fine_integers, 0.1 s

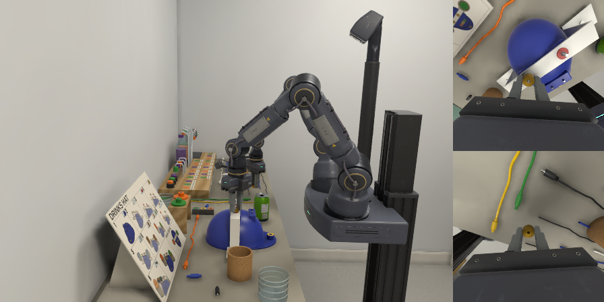R 377 -366 69, 1 0 -100, 50 -86 0, 25. L 460 159 143, 0 1 -100, -69 -73 -1, 24. Base. Camera 438 1487 648, 4 -98 -22, -100 -5 2
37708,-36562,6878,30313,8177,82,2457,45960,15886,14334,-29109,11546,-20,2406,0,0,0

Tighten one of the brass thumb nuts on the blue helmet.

37710,-36593,6878,30314,8178,81,16,45871,15720,14258,-25401,18413,75,0,-6,-16,0
